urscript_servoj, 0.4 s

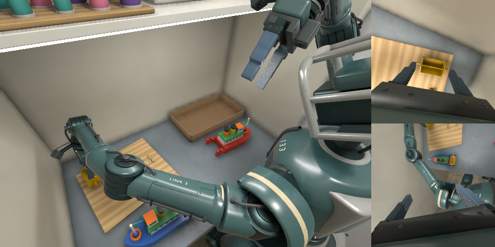R joints 144 0 -67 71 -39 86 -98, 196 159 544, -5 54 -84, 24 -81 -54, 110. L joints 101 46 -121 43 98 -81 93, 561 544 95, -4 24 -97, 99 14 0, 82. Torso joints 379. Base. Camera 18 450 710, 60 -42 -68, -56 -83 2
servoj([2.5139, -0.0085, -1.1659, 1.2306, -0.6872, 1.5004, -1.7101]) # right
rq_move(0) # right
servoj([1.7631, 0.7992, -2.1082, 0.7441, 1.7092, -1.4185, 1.6302]) # left
rq_move(64) # left
set_torso([0.379])
set_base([0.000, 0.000, 0.0000])

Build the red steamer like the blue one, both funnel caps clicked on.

servoj([1.7013, 0.7941, -2.0931, 0.7315, 1.7062, -1.3713, 1.6381]) # left
